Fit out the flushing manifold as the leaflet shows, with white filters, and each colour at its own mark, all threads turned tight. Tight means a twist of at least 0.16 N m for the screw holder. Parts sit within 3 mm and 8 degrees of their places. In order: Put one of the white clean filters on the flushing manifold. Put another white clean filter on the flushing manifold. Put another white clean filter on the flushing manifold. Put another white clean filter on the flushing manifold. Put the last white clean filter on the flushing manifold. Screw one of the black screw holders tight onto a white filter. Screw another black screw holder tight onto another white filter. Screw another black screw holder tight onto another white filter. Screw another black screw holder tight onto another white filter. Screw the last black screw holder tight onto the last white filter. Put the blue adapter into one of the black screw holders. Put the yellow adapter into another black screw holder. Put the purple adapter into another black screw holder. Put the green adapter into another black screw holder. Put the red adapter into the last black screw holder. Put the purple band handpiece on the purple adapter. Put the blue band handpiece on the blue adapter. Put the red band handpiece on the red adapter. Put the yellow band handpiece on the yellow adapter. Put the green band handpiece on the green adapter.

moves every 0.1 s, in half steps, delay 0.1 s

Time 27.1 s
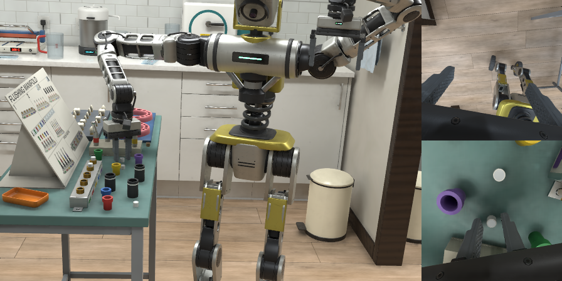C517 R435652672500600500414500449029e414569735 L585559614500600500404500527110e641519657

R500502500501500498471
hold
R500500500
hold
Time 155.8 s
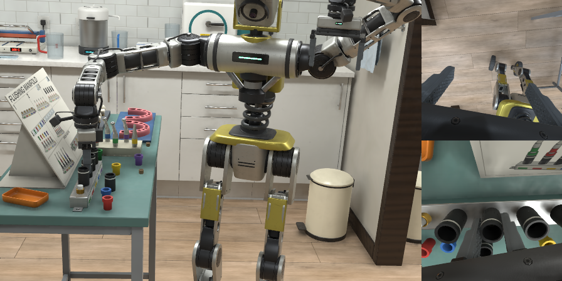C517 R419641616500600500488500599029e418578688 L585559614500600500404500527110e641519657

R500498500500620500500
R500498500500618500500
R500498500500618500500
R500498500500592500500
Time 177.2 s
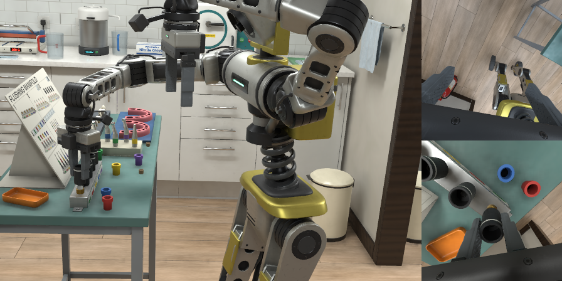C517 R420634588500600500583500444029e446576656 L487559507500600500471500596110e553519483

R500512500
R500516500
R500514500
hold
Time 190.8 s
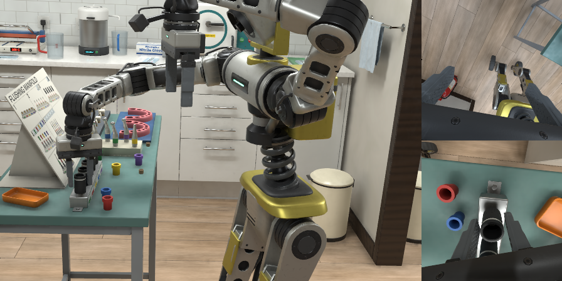C517 R420640588500600500411500454038e447582655 L487559507500600500471500596110e553519483

R500500500500382500500
R501500498500382500500
R500500500500382500500
R500500500500408500462
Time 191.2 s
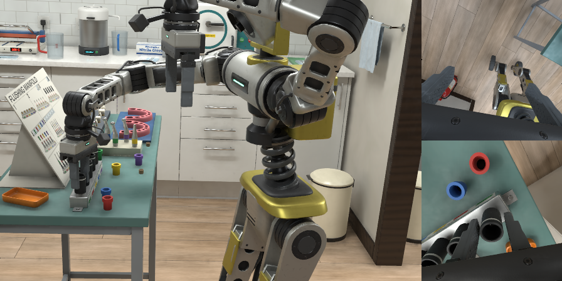C517 R420640588500600500481500402038e447580655 L487559507500600500471500596110e553519483

R500500500500454500500
hold
hold
R500498500500528500500
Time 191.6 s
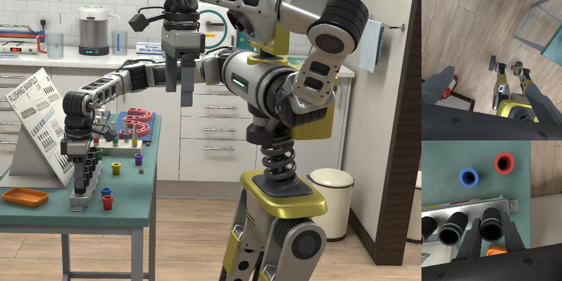C517 R420640588500600500512500401029e447580655 L487559507500600500471500596110e553519483

R500498500500574500500
R500498500500608500500
R500498500500618500500
R500498500500618500500
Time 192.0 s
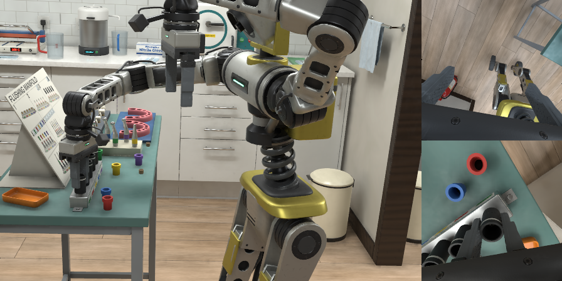C517 R420640588500600500455500411029e447581655 L486559507500600500471500596110e553519483

R500498500500618500500
R500498500500620500500
R500498500500620500500
R500498500500618500500
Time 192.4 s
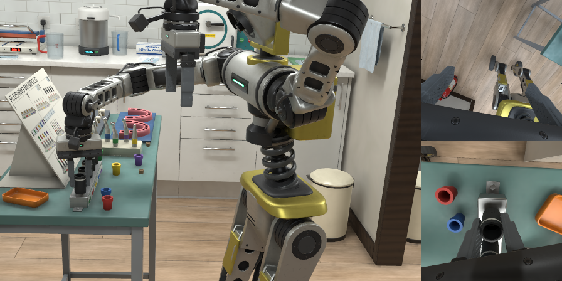C517 R420640588500600500402500479029e447582655 L486559507500600500471500596110e553519483

R500498500500618500500
R500498500500620500500
R500498500500620500500
R500498500500620500500
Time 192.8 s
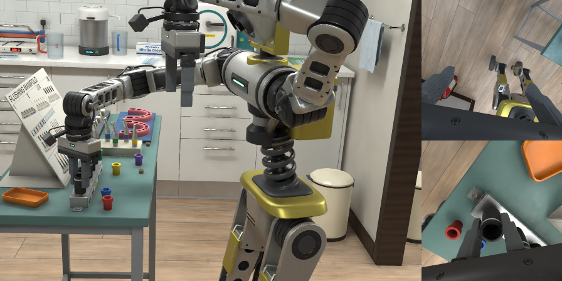C517 R420640588500600500423500563029e448585655 L486559507500600500471500596110e553519483

R500498500500618500500
R500498500500618500500
R500498500500620500500
R500498500500620500500
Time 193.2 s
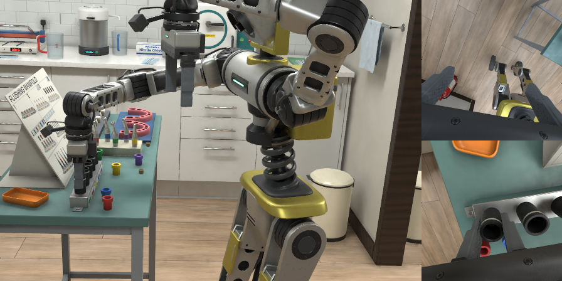C517 R420640588500600500501500600029e448587655 L486559507500600500471500596110e553519483

R500498500500618500500
R500498500500618500500
R500498500500620500500
R500498500500620500500
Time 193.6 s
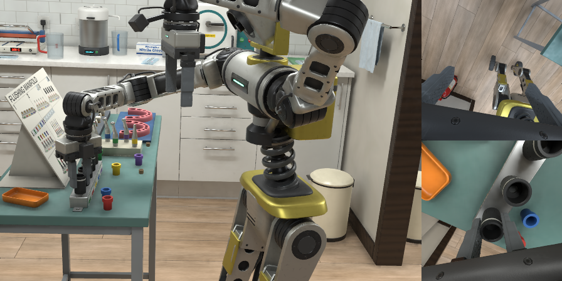C517 R420640588500600500578500562029e449590654 L486559507500600500471500596110e553519483

R501496498500618500500
R501496498500592500500
R500496500500546500500
hold
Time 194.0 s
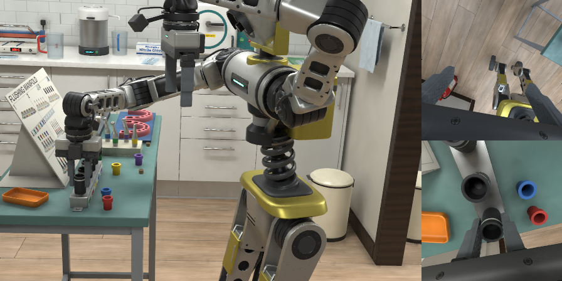C517 R420640588500600500600500493029e450593654 L486559507500600500471500596110e553519483

hold
R500496500500500500510
R500496500500500500509
hold
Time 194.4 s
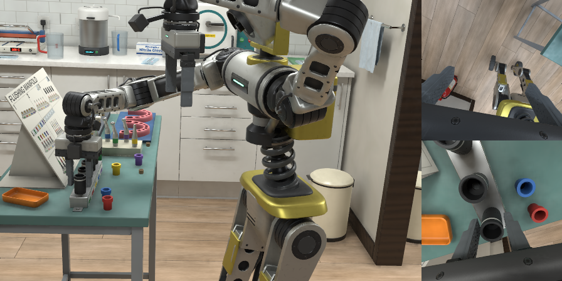C517 R420640588500600500600500491039e450593653 L486559507500600500471500596110e553519483

hold
R500502500500490500500
R500502500500450500500
R500502500500408500500
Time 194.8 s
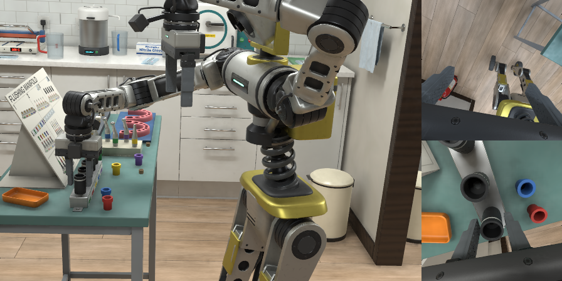C517 R420640588500600500600500499038e450593653 L487559507500600500471500596110e553519483

R500500500500386500500
R500500500500382500500
R500500500500382500500
R502500501500382500500
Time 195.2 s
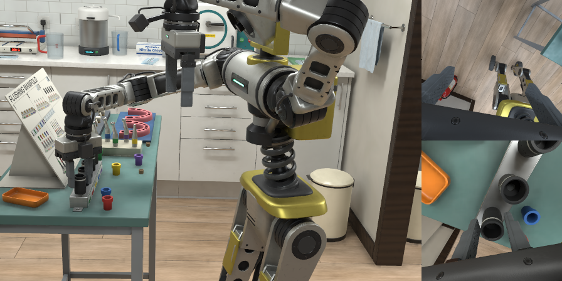C517 R420640588500600500568500574038e449590654 L487559507500600500471500596110e553519483

R500498500500382500500
R500500500500382500500
R500500500500382500500
R500500500500382500500
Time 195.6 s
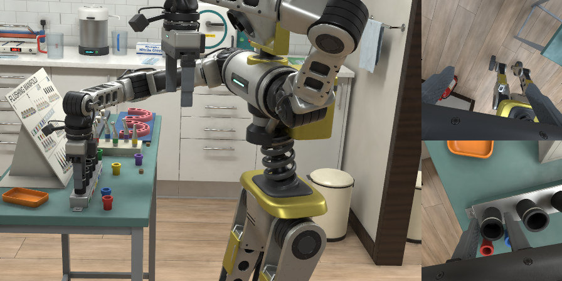C517 R420640588500600500486500599038e448587655 L487559507500600500471500596110e553519483

R500500500500382500500
R500500500500382500500
R500500500500382500500
R500500500500382500500
